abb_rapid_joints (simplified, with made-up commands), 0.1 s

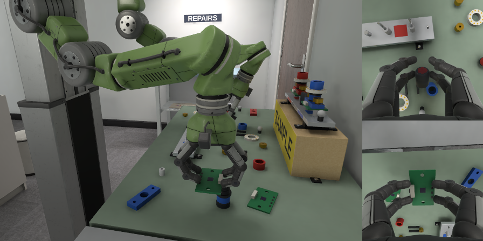R joints 15 -29 64 67 136 126 -59, 421 -287 82, 0 0 -100, -100 1 0, 38, tips 18 -29 132, 18 24 129, -18 29 131, -18 -29 131. L joints 2 -3 49 48 102 163 5, 423 227 69, -41 6 -91, 14 99 0, 22, tips 18 19 147, 18 -19 146, -18 -23 148, -18 23 147. Torso joints 806. Base. Camera 463 -732 366, -21 92 -33, 98 22 -2
T_ROB_R: MoveAbsJ [15.0,-29.3,64.2,66.7,135.5,126.4,-58.9], v10, fine, tool0;
T_ROB_R: g_MoveTo 37.7;
T_ROB_R: Set_thumb [18.4,-29.4,131.8];
T_ROB_R: Set_index [18.4,24.3,128.9];
T_ROB_R: Set_middle [-18.4,29.0,130.8];
T_ROB_R: Set_ring [-18.4,-28.7,131.3];
T_ROB_L: MoveAbsJ [1.7,-3.1,48.9,48.3,101.5,163.2,5.2], v10, fine, tool0;
T_ROB_L: g_MoveTo 22.4;
T_ROB_L: Set_thumb [18.5,19.2,146.7];
T_ROB_L: Set_index [18.4,-19.2,146.5];
T_ROB_L: Set_middle [-18.4,-22.7,147.6];
T_ROB_L: Set_ring [-18.4,22.5,147.5];
Set_torso [806.2];
Set_base [0.0,0.0,0.0];

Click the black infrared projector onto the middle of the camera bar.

T_ROB_R: MoveAbsJ [15.1,-27.6,60.1,69.2,135.4,126.7,-59.1], v200, fine, tool0;
T_ROB_R: g_MoveTo 36.8;
T_ROB_R: Set_thumb [18.4,-28.9,132.0];
T_ROB_R: Set_index [18.4,24.5,129.0];
T_ROB_R: Set_middle [-18.4,23.7,128.9];
T_ROB_R: Set_ring [-18.4,-24.5,129.8];
T_ROB_L: MoveAbsJ [-1.8,6.2,48.8,28.5,98.5,154.3,-3.0], v800, fine, tool0;
T_ROB_L: g_MoveTo 22.8;
T_ROB_L: Set_thumb [18.4,19.4,146.7];
T_ROB_L: Set_index [18.4,-19.5,146.6];
T_ROB_L: Set_middle [-18.4,-10.7,143.6];
T_ROB_L: Set_ring [-18.4,11.5,143.5];
Set_torso [812.8];
Set_base [-0.1,0.0,0.0];
